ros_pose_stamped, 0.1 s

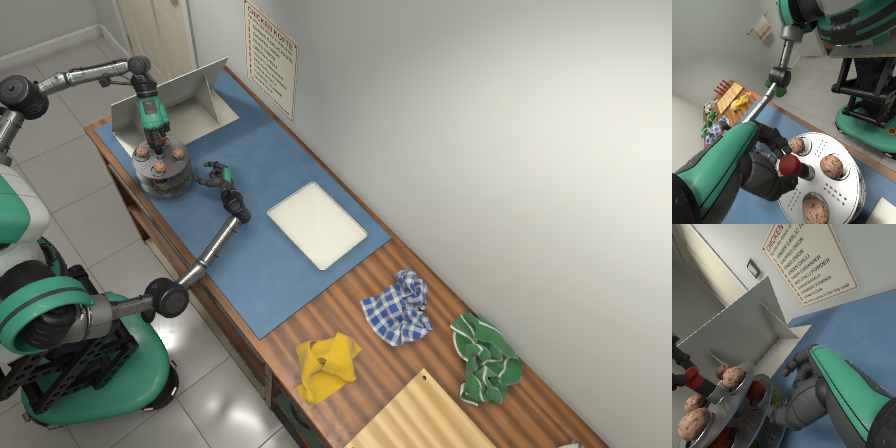R 620 52 106, -45 86 -24, 89 46 0, 30, tips 15 15 125, 15 78 126, 6 44 74, -10 40 66, -21 39 60. L 535 158 222, 1 -1 -100, 37 93 -1, 29, tips 15 -26 125, 24 -69 126, 7 -70 126, -10 -43 56, -22 -42 51. Base. Camera 227 -820 1354, 42 31 -85, 75 -65 13
right_pose: {position: {x: 0.6198, y: 0.0519, z: 0.1061}, orientation: {x: -0.409, y: -0.674, z: -0.317, w: 0.527}}
right_gripper: {position: 0.0303}
right_thumb: {thumb_x: 0.0150, thumb_y: 0.0155, thumb_z: 0.1246}
right_index: {index_x: 0.0151, index_y: 0.0780, index_z: 0.1259}
right_middle: {middle_x: 0.0063, middle_y: 0.0437, middle_z: 0.0741}
right_ring: {ring_x: -0.0099, ring_y: 0.0401, ring_z: 0.0660}
right_little: {little_x: -0.0210, little_y: 0.0387, little_z: 0.0597}
left_pose: {position: {x: 0.5354, y: 0.1585, z: 0.2223}, orientation: {x: 0.189, y: 0.982, z: -0.005, w: 0.006}}
left_gripper: {position: 0.0290}
left_thumb: {thumb_x: 0.0154, thumb_y: -0.0256, thumb_z: 0.1248}
left_index: {index_x: 0.0242, index_y: -0.0690, index_z: 0.1255}
left_middle: {middle_x: 0.0066, middle_y: -0.0702, middle_z: 0.1262}
left_ring: {ring_x: -0.0105, ring_y: -0.0430, ring_z: 0.0557}
left_little: {little_x: -0.0219, little_y: -0.0415, little_z: 0.0507}
base: {forward: 0.0000, left: 0.0000, turn_left: 0.000}

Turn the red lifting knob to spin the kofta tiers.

right_pose: {position: {x: 0.6199, y: 0.0519, z: 0.1064}, orientation: {x: -0.409, y: -0.674, z: -0.317, w: 0.527}}
right_gripper: {position: 0.0308}
right_thumb: {thumb_x: 0.0151, thumb_y: 0.0156, thumb_z: 0.1247}
right_index: {index_x: 0.0151, index_y: 0.0781, index_z: 0.1259}
right_middle: {middle_x: 0.0063, middle_y: 0.0437, middle_z: 0.0742}
right_ring: {ring_x: -0.0099, ring_y: 0.0400, ring_z: 0.0661}
right_little: {little_x: -0.0207, little_y: 0.0387, little_z: 0.0596}
left_pose: {position: {x: 0.5359, y: 0.1590, z: 0.2206}, orientation: {x: 0.189, y: 0.982, z: -0.003, w: 0.004}}
left_gripper: {position: 0.0310}
left_thumb: {thumb_x: 0.0154, thumb_y: -0.0258, thumb_z: 0.1241}
left_index: {index_x: 0.0242, index_y: -0.0715, index_z: 0.1255}
left_middle: {middle_x: 0.0066, middle_y: -0.0726, middle_z: 0.1262}
left_ring: {ring_x: -0.0107, ring_y: -0.0433, ring_z: 0.0555}
left_little: {little_x: -0.0215, little_y: -0.0415, little_z: 0.0506}
